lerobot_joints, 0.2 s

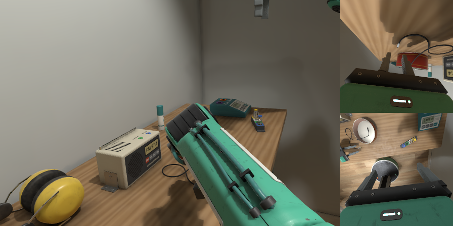R joints 90 56 -64 103 97 -115 49, 547 -335 389, 0 0 -100, 0 -100 0, 110. L joints 41 24 -54 89 79 -59 133, 593 -28 45, 5 -76 -65, 100 6 0, 30. Torso joints 668. Camera 422 496 325, 47 -84 -27, -88 -47 -7
{"right_j1.pos": 90.5, "right_j2.pos": 56.2, "right_j3.pos": -64.2, "right_j4.pos": 103.5, "right_j5.pos": 96.7, "right_j6.pos": -115.3, "right_j7.pos": 48.8, "right_grip.pos": 100, "left_j1.pos": 40.6, "left_j2.pos": 23.6, "left_j3.pos": -54.4, "left_j4.pos": 88.8, "left_j5.pos": 79.0, "left_j6.pos": -58.7, "left_j7.pos": 133.4, "left_grip.pos": 27, "t1.pos": 668.0}

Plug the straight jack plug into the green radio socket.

{"right_j1.pos": 90.5, "right_j2.pos": 56.2, "right_j3.pos": -64.2, "right_j4.pos": 103.4, "right_j5.pos": 96.7, "right_j6.pos": -115.3, "right_j7.pos": 48.8, "right_grip.pos": 100, "left_j1.pos": 40.6, "left_j2.pos": 23.5, "left_j3.pos": -54.4, "left_j4.pos": 88.6, "left_j5.pos": 79.0, "left_j6.pos": -58.7, "left_j7.pos": 133.2, "left_grip.pos": 27, "t1.pos": 668.0}
